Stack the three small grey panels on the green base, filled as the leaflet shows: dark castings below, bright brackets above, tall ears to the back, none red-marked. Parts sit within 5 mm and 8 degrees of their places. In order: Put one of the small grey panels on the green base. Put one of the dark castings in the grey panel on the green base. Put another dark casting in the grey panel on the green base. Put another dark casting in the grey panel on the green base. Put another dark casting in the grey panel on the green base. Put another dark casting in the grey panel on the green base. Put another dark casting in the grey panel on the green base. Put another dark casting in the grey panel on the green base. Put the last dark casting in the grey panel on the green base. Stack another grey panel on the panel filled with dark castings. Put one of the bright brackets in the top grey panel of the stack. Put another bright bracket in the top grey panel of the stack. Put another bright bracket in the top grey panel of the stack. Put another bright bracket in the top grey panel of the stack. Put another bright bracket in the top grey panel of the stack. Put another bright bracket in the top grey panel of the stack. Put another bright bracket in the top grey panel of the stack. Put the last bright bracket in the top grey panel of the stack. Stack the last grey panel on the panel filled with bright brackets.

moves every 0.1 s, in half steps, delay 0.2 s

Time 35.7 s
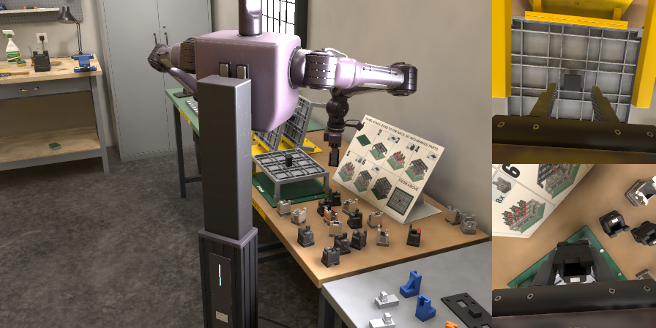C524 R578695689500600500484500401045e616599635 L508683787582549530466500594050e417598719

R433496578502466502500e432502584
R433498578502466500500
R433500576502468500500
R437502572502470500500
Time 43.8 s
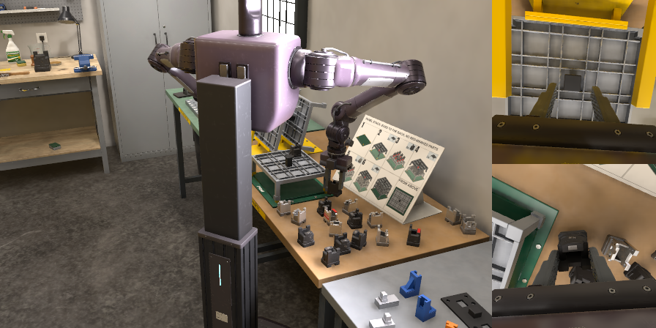C524 R579710661500600500584500446043e623596620 L508683787582549530466500594050e417598719

R500496496500392500500
R500496498500392500500e498504502
R500496500500394500500
R500498496500394502500e500504496
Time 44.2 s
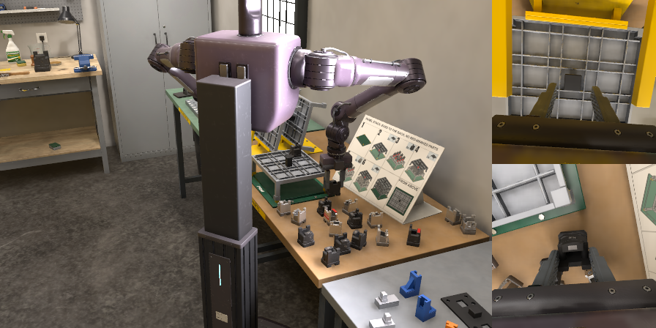C524 R579710661500600500597500525043e623595621 L508683787582549530466500594050e417598719

R500492498500398502500
R500464496502428500500
R496434502502460500500
R485416517500472500500
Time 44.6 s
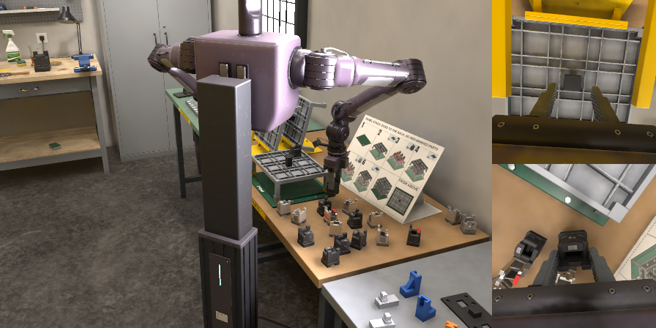C524 R579707661500600500549500587043e624593620 L508683787582549530466500594050e417598719

R471414536500472500500
R454432559500472500500
R441452576500472500500
R436464582500472500500
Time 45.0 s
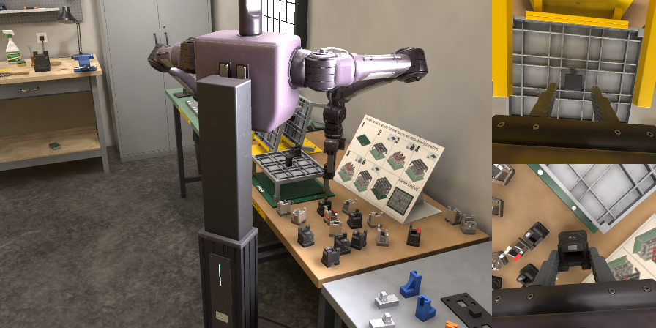C524 R575692667500600501532500595043e623586622 L508683787582548530466500594050e417598719

R434466582500470500500
R434466580500470500500e438476588
R436468580502470500500e437474578
R436474582502472500500e429486573
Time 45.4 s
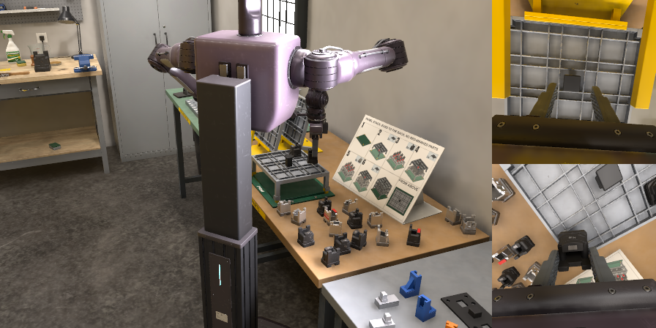C524 R559683687500600499507501600043e611581646 L508683787582549530466500594050e417598719

R436484582502472500500e423496569
R436502582502470502500
R438520580502470502500
R445534570500474500500
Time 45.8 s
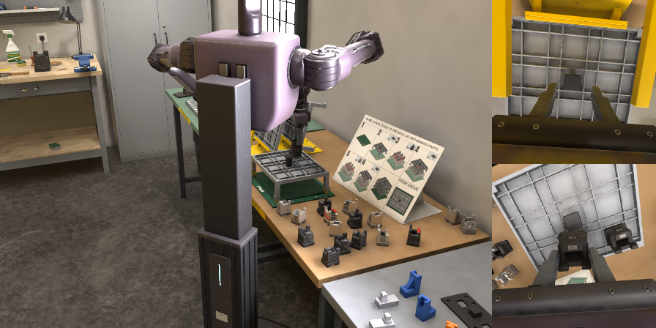C524 R545681706500600500484500599043e594580661 L508683787582548530466500594050e417598719

R454544557502476500500
R472542534502484500500
R491532511502492500500
R500516500
